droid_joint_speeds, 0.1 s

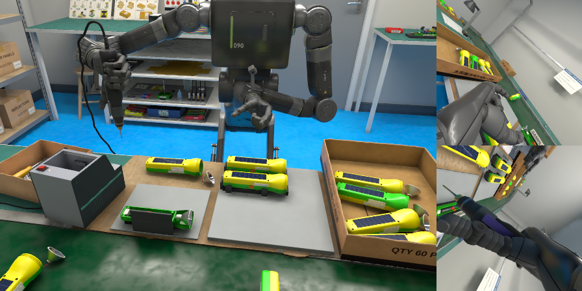R joints 11 68 0 107 -52 34 31, 531 -343 1056, 99 12 -4, -12 99 -11, 20, tips 120 -2 27, 20 36 83, 5 31 82, -14 37 82, -27 34 82. L joints 8 14 -68 122 105 81 -22, 374 6 917, 87 -48 -5, -48 -87 0, 54, tips 15 1 124, 15 -94 125, 6 -43 74, -10 -40 66, -21 -39 59. Torso joints 270. Camera 1252 2 1322, -86 -9 -50, -10 99 1

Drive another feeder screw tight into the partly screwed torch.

[0.77, -0.25, -0.53, -0.75, -0.02, 0.33, -0.25, 0.80, 0.000, 0.000, 0.000, 0.000, 0.000, 0.000, 0.000, 0.000, 0.000, 0.000, 0.000, 0.000, 0.000, 0.000, 0.000, 0.00, 0.00, 0.00, 0.01, 0.00, 0.00, -0.01, 0.43, 0.000, 0.000, 0.000, 0.000, 0.000, 0.000, 0.000, 0.000, 0.000, 0.000, 0.000, 0.000, 0.000, 0.000, 0.000, -0.002]
